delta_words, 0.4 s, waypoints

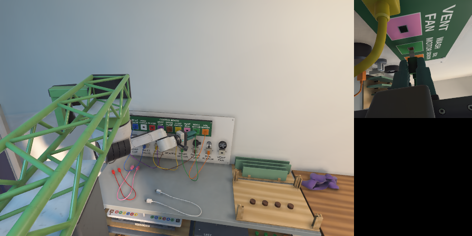R 106 675 1229, 81 0 59, 0 -100 0, 15. Base. Camera 930, 0 42 91, 100 0 0

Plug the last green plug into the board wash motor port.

R right 2 away 9 tipaway 0 close 15 B500500500
